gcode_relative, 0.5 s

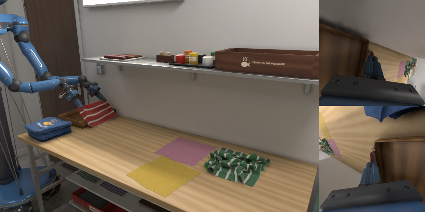R 643 40 150, 63 -13 -76, -72 25 -65, 4. L 722 255 150, 69 11 -72, 72 -27 64, 4. Base. Camera 1652 -1595 724, -23 93 -30, 97 24 -2

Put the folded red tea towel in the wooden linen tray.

T1 G91 G1 X-38.9 Y12.4 Z-26.0 A0.0 B0.0 C0.0 S0.0
T2 G91 G1 X-39.1 Y12.8 Z-26.4 A0.0 B0.0 C0.0 S0.0
